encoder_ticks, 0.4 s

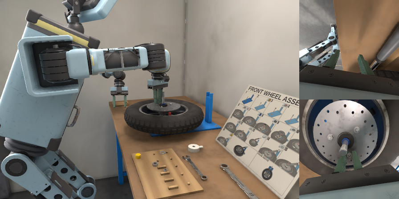R joints 118 -6 -100 70 96 -81 -42, 495 97 152, 0 0 -100, -89 -45 0, 20. L joints 88 90 -88 123 100 -61 -76, 317 359 70, -9 -40 -91, 98 -19 -1, 57. Torso joints 419. Base. Camera 158 -994 449, 25 94 -25, 97 -26 -2
3393,1983,912,2846,3141,1122,1571,20,3047,3070,1048,3448,3190,1351,1185,57,419,0,0,2048

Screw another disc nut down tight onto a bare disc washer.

3392,1980,912,2840,3141,1121,1567,0,3047,3070,1048,3447,3191,1351,1184,57,419,0,0,2048
